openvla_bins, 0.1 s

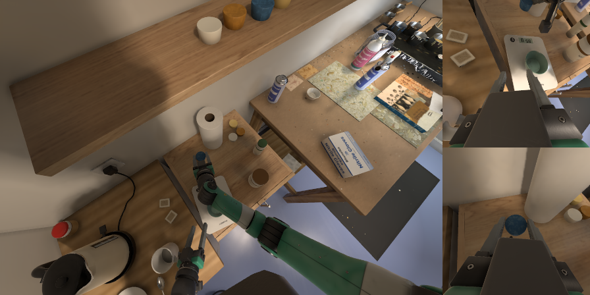R -100 41 712, -23 -47 85, 96 -28 11, 48. L -89 325 595, 9 -43 90, 90 -35 -26, 45. Base. Camera 755, 0 -36 -93

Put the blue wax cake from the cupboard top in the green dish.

128 128 128 128 128 128 135 128 128 128 128 128 128 144 128 128 128
